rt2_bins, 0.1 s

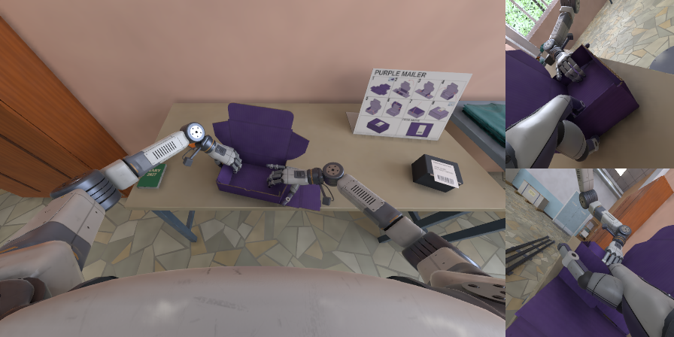R 472 -104 778, 10 49 -86, 8 86 50, 8, tips 108 60 59, 20 81 125, 2 84 126, -13 77 121, -38 129 77. L 549 106 800, 11 -5 -99, 25 97 -3, 30, tips 15 -30 123, 21 -74 125, 4 -75 126, -13 -73 121, -28 -71 109. Base. Head 0 54. Camera 120 0 1402, 59 0 -81, 0 -100 0

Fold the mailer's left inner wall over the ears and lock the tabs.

0 128 128 128 128 128 128 255 128 128 128 128 128 128 128 128 128 128 128 128 128 128 128 128 128 128 128 127 128 221 128 128 128 128 128 128 128 129 128 128 129 128 128 128 128 128 128 128 128 128
